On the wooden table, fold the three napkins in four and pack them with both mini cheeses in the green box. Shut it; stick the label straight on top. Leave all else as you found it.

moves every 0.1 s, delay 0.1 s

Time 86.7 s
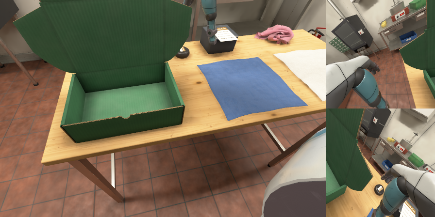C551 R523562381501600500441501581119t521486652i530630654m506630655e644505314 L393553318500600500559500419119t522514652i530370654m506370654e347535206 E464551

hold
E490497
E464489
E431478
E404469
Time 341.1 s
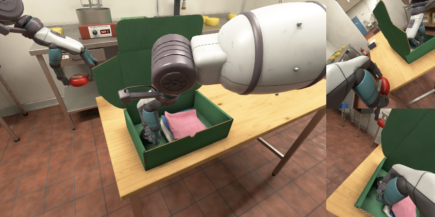C537 R490593332511597478458524587000t522548654i530565655m506565655e609516310 L419567379500600500411500454062t522484654i529402655m506401654e344543276 E500537

R500512499t500505498i500496498m500498499e500507502 L482497476500492500500
R500511499t500503499i500497499 L484496474499492500500
R500510500t500504499i500497499m500503502 L485495472499492500500
R499509501t500504499 L487500470499492500500
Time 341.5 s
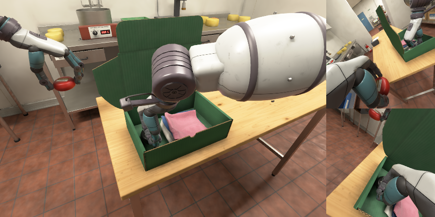C537 R489596333510597480458523588000t522549654i530565655m506559651e609518311 L411565369500600500417500444062t522484654i529402655m506401654e337542264 E500537

R498509504t500504499 L489499470500492500500
R497509507i500498499 L491499470500493500500
R496508509t500504499 L492499472499494500500
R495508512 L493500475499494500500
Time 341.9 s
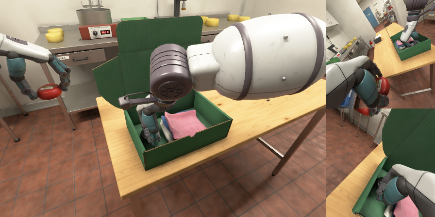C537 R488597335511597480458523588000t521548654i530563654m506557651e608519312 L406565355500600501424500435062t522484654i529402655m506401654e330542250 E500537

R494508514 L495500478499495499500
R495508513498500500500 L496500481499496499500
R496508512t500504498 L496500484499496500500
R496508510 L497501486500497500500
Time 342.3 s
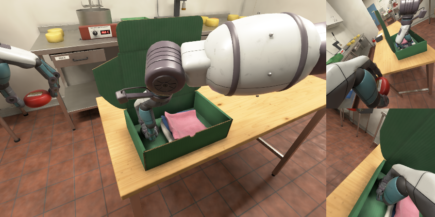C537 R486597340511597479458523588000t521548654i530563654m506556650e605519314 L404564345500600500429500429062t522484654i529402655m505401654e327541238 E500537

R497508508 L498501489500498500500
R498507506t500505498 L498501493499498500500
R499507504 L498501497
Rt500505499
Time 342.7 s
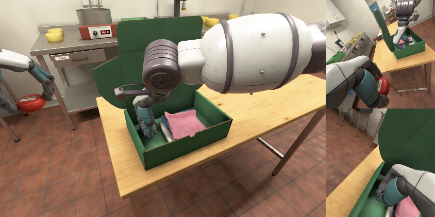C537 R485597343511597479458523588000t522548653i530563654m507555650e604520314 L403565340500600500432500427062t522484654i529402655m505401654e326540232 E500537

hold
Rm499508504
Lt500490499m501504500
hold
L500501502
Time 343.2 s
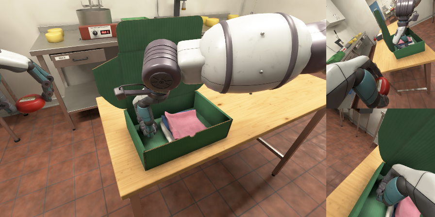C537 R484597343511597479458523588000t522548653i530563654m506555650e603520315 L403565340500600500432500427062t522484654i529402655m506401654e326540232 E500537

L500501503
hold
Rm499508504
hold
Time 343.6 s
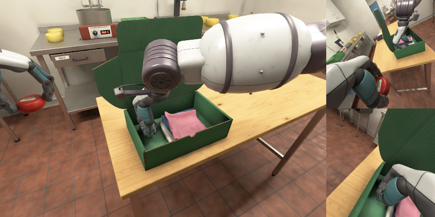C537 R484597343511597479458523588000t522548653i530563654m506556650e603520315 L403565341500600500432500427062t521484653i529402655m506401655e326540232 E500537

hold
R502504499e501499499
R503499497e501496498
R504493495e505494496
R504486494 L501500501501500500500e499498498
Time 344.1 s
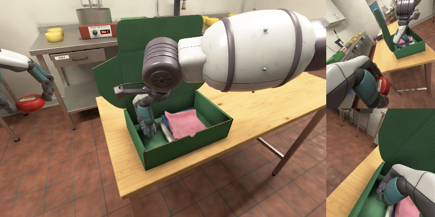C537 R485595341511597479458524587000t522549653i530564654m506560652e604518314 L403564340500600499432500427062t521484653i529402655m506401655e326540232 E500537

R504476493501500501500
R505470493504500502500
R508467494506500503500
R510465496507500503500 L500500500
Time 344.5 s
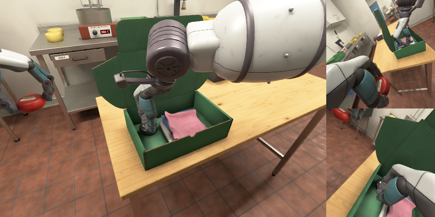C537 R487585339509598482457520588000t521549653i530564654m505563654e607514311 L404565341500600500432500427062t521484653i529402655m506401655e326540232 E500537

R511470497506499503500e518489485
R513476498505499503500e518490484
R516481499504499502500
R518484501503498501500
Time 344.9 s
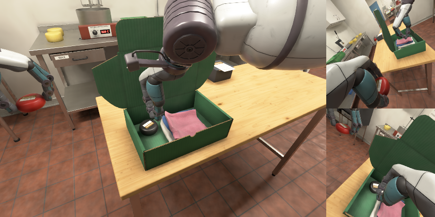C537 R492573338504600491456510589000t521549653i530564654m505563654e615509304 L404564340500600500432500427062t521484653i529402655m506401655e326540231 E500537

R522486502502498501500
R525487504501498501500
R529488505501498501500e527504478
R532489507502498501500e528503475
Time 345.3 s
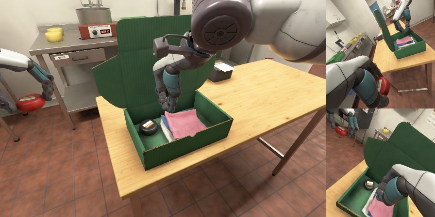C537 R502567339503600495453506588000t521549653i530564654m505563654e625509297 L404564340500600500432500427062t521484653i529402655m506401655e326540231 E500537

R535490508502498501500e529506473
R537492509502497501500e529510472
R538494509e527512473
R537495510501498501500e526513473
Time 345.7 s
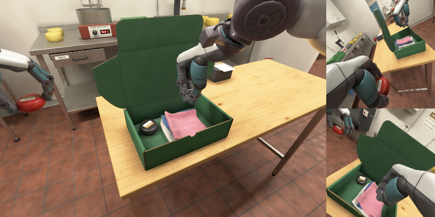C537 R519562343501600498450502586000t521549653i530564654m505563654e640513282 L404564340500600500432500427062t521484653i529402655m506401655e326540231 E500537

R533497509e521510476
R528499507501499500500e516507480
R521499506501499500500
R515499505
